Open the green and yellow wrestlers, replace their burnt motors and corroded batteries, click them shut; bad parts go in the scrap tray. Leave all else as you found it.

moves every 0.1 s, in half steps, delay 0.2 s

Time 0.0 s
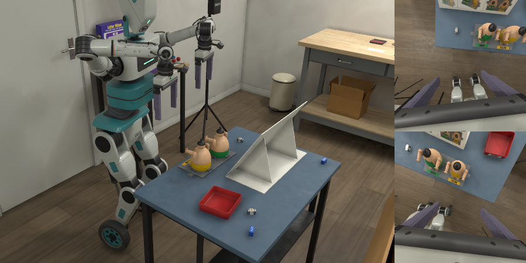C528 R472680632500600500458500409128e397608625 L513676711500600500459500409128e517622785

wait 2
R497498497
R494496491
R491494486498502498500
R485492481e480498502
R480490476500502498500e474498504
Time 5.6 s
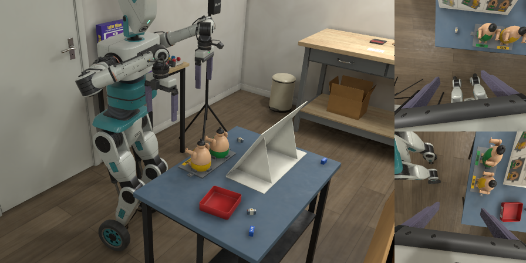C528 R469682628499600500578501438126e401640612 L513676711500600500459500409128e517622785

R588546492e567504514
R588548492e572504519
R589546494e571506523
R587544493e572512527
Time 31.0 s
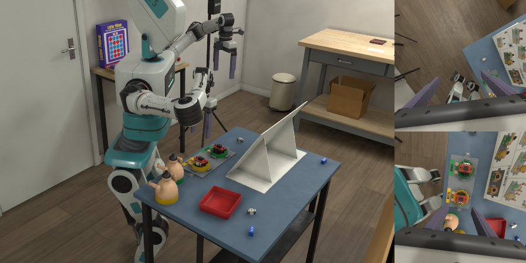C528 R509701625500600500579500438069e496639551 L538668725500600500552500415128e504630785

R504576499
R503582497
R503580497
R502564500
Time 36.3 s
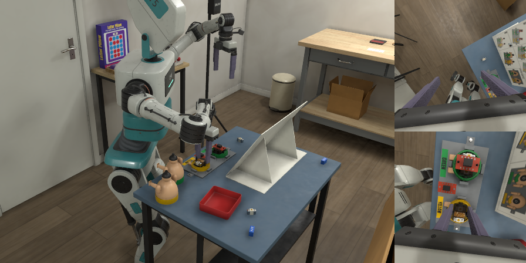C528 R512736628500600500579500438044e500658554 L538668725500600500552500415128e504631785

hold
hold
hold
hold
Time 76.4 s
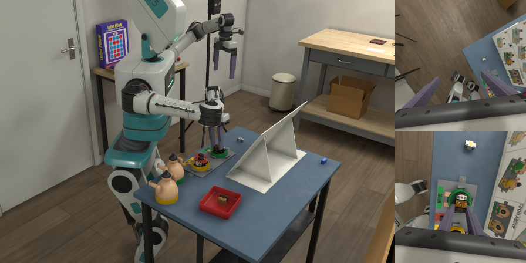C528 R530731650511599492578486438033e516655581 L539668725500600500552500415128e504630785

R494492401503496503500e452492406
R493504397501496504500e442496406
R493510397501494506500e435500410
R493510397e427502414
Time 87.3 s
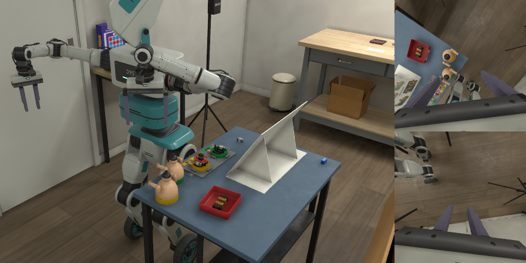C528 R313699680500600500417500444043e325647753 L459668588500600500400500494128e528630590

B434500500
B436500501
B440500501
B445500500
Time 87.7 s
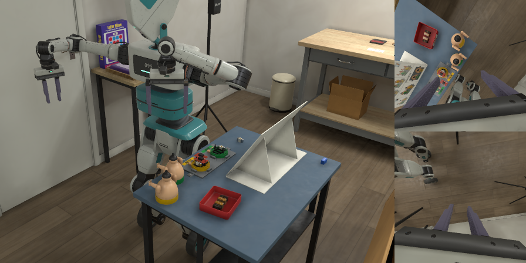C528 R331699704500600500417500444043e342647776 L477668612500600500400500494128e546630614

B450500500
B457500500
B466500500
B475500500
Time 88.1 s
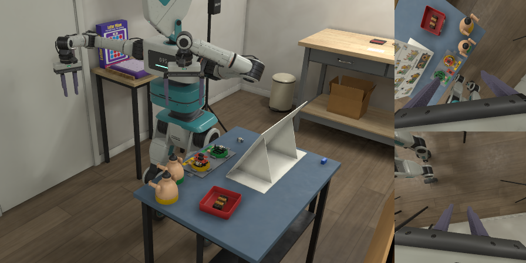C528 R346699724500600500417500444043e357647797 L492668632500600500400500493128e561630635

B484500500
B493500501
B500500506
B505500516
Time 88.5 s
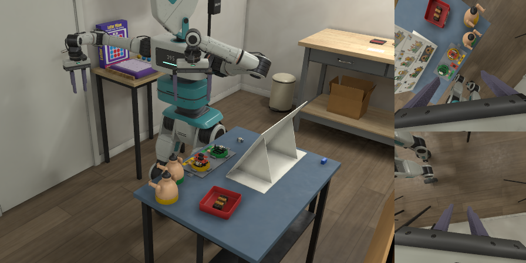C528 R353699734500600500417500444043e364647806 L499668642500600500400500493128e568630644

B508500528
R502500498 L502502500 B511501540
B514501551
R501500496 B516501559
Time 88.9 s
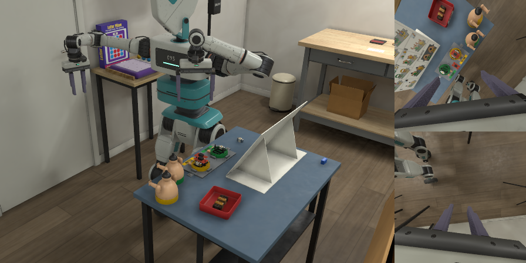C528 R353699726500600500420500440043e361647799 L504668641500600500401500489128e572630647

L502500500 B517501566
B519501571
B520501574
R500500500500498500500 B520502574
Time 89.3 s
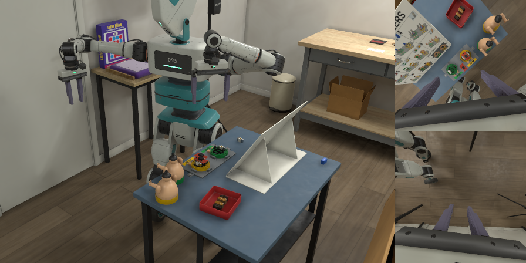C528 R357699695500600500432500427043e352647768 L521668638500600500404500471128e588631657

R500500500 B520502573
B519501570
B517501565
B515501557
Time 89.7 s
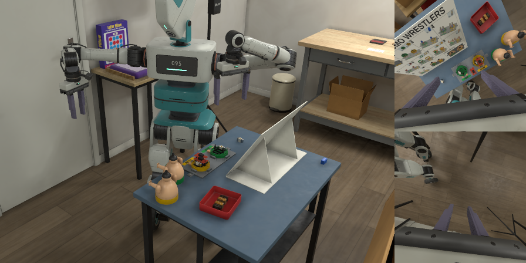C528 R371699657500600500451500413043e349647727 L543668640500600500413500450128e604631673

B513501548
L500500500 B510500538
R498500502 B507500527
L498498500 B504500515
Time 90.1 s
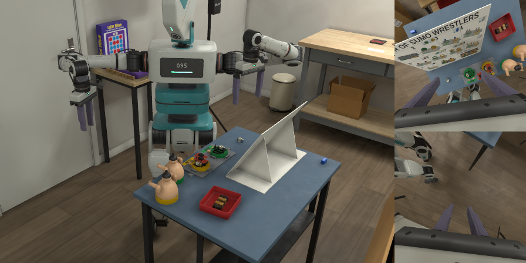C528 R388699631500600500468500405043e353647696 L560668645500600500424500435128e614631688

R497498503498502500500 L498498498
L498500498
hold
hold
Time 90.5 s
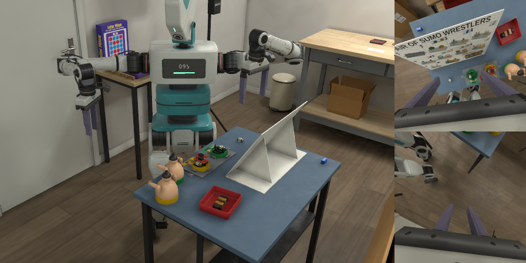C528 R393699624500600500473500404043e356647687 L565668646500600500427500431128e616630693

hold
L522496497500498500460
L548494495500496500460
L574500492500496500460
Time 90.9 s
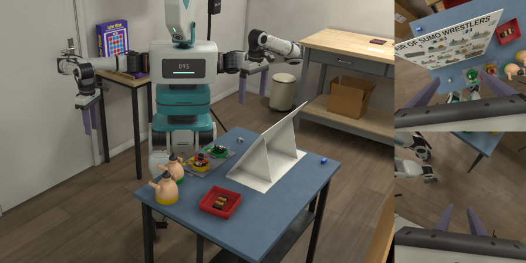C528 R393699624500600500472500404043e355647687 L564668646500600500427500431128e616630692

L592508490500494500500e521522540
L600510488500494500460e518512545
L602512487500494498460e516510544
L602514487500494498460e512510534
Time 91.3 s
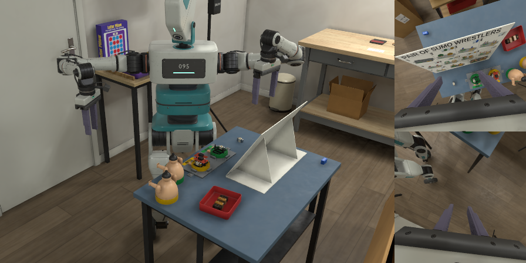C528 R393699624500600500472500404043e355647687 L580668645499600500430500429102e619634699

L600514488500492498480e508508527
L599514486500492498500
L599516486500494498500
L600520488500494498500
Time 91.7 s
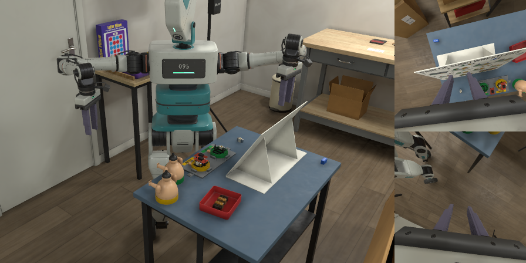C528 R393699624500600500472500404043e355647687 L602671643499600500434500425043e622637707

L600522488499494496500
L597528486499494496500
L595534487500494498500
L593542487500492498500
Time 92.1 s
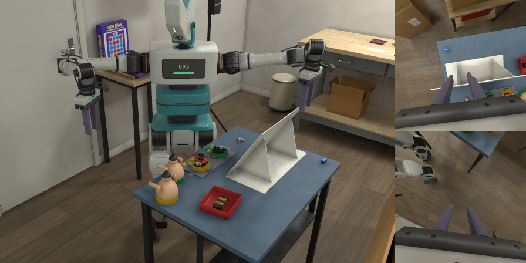C528 R393699624500600500472500404043e355647687 L624675640499600500437500422043e623639708

L587550487497492497500
L579560486497494497500
L569572489500494498500e496504482
L553584490500494498500
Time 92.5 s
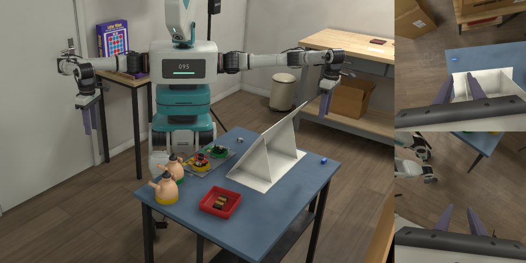C528 R393699624500600500472500404043e355647687 L645685638499600500442500419043e622641706

L539586491500494498500
L523574495500494498500
L509554496
L502530498498498498500
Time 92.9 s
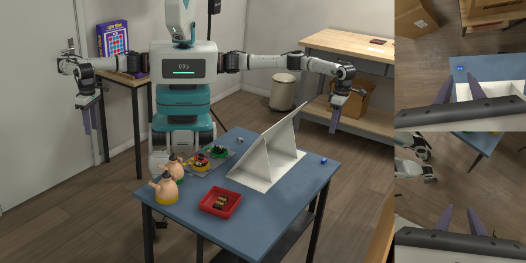C528 R393699624500600500472500404043e355647687 L657702637499600501446500416043e622643702

hold
hold
hold
hold
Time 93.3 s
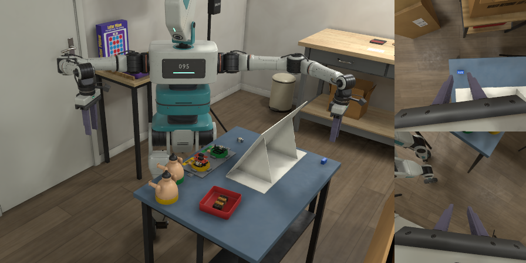C528 R393699624500600500472500404043e355647687 L658710636500600500447500415043e622645702

L500518500
L500538502
L500560502
L500574500
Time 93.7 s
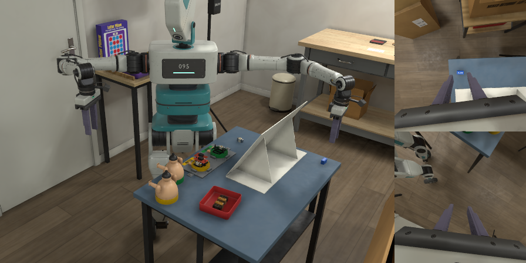C528 R393699624500600500472500404043e355647687 L658713636500600500447500415043e622646702

L500574500
L500562498
L500548500
L500538500
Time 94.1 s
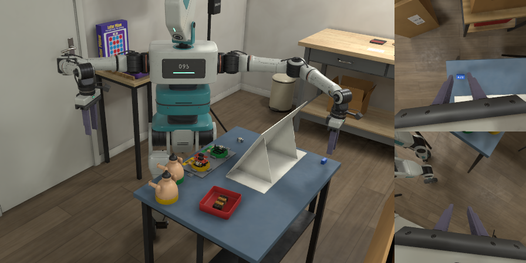C528 R393699624500600500472500404043e355647687 L658728637500600500447500415043e622650702

L500520500
L500506500
hold
hold
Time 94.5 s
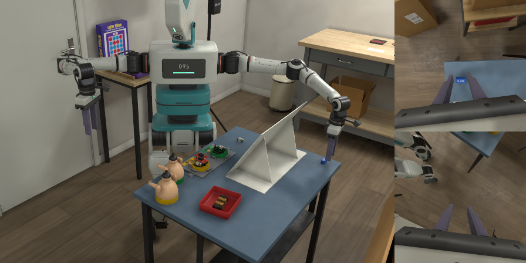C528 R393699624500600500472500404043e355647687 L658735636500600500447500415043e622652701

L498502500500508500500
L496506501500516500500
L496508501500520500500
L496512501500522500500
L496526501500516500500
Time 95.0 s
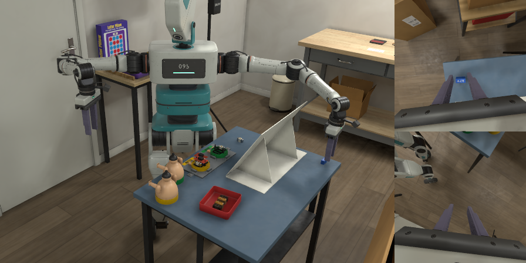C528 R393699624500600500472500404043e355647687 L658736637500600500441500420043e622652701

L498534500500508500500
L500522500500504500500
L500506500
hold
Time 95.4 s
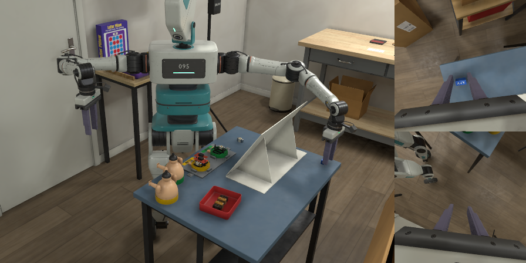C528 R393699624500600500472500404043e355647687 L657741637500600500433500426043e622654700

L500500502500500500481
hold
hold
L500500500
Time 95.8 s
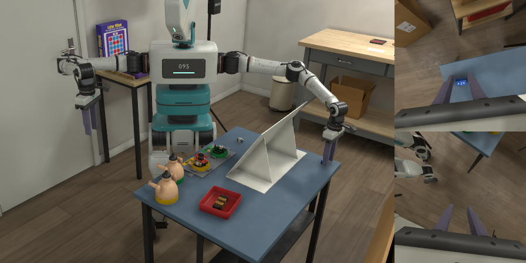C528 R393699624500600500472500404043e355647687 L657741637500600500432500426043e622654700

hold
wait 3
Re500502500 L500474500500504500500e501486504
L500444498500508500500
L498416498500514500500
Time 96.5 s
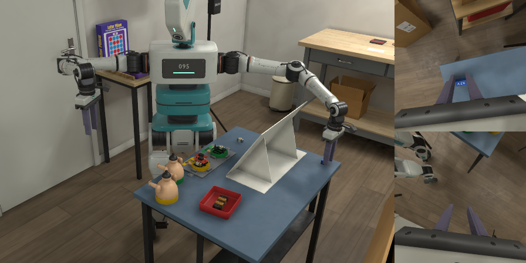C528 R393699624500600500472500404043e355647687 L657741637500600500432500427033e622654700

L494398499502518500500
L492390500502520500500
L490392500500522500500
L485394499500522500500
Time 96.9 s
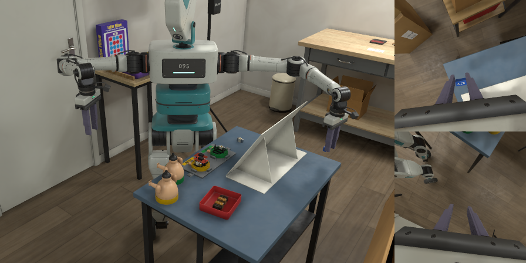C528 R393699624500600500472500404043e355647687 L656721637500600500424500435033e623649704

L479394497502520500500
L470396494502520500500
L462398494502520500500e491464488
L452404494500520502500e491462488
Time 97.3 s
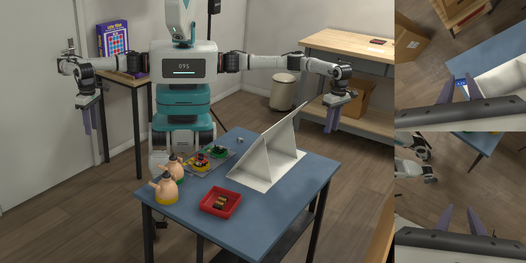C528 R393699624500600500472500404043e355647687 L652697636501600500414500448033e623644704

L439412493500522502500
L424428490502522500500
L411446487502520500500
L400468485500520502500
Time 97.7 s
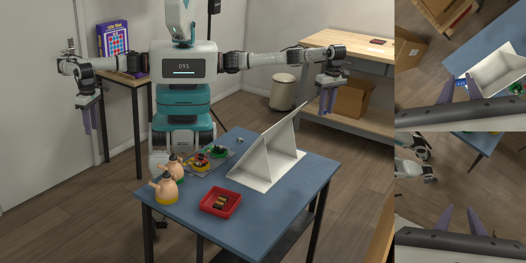C528 R393699624500600500472500404043e355647687 L640676635500600500407500463033e621637702

L395486487500522502500
L391496490500522502500
L390500494500520502500e493490489
L389502498501520504500e491486488
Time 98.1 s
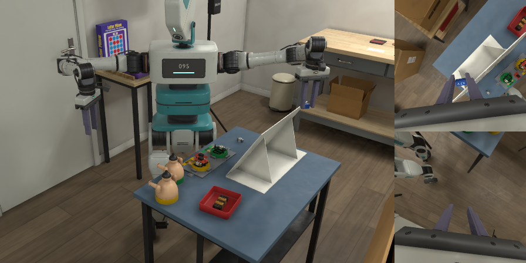C528 R393699624500600500472500404043e355647687 L618670631501600500402501479033e620634700

L390502502501520504500e490488484
L391502508500520502500e490488482
L390502514500522502500e487486480
L389502519500522502500e485484479
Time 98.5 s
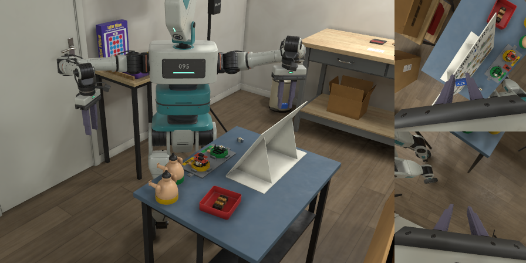C528 R393699624500600500472500404043e355647687 L594670631501600500400501494033e618631697

L390500523501520504500
L394500530501520504500
L395504534500520502500
L397514535500520502500e475478471
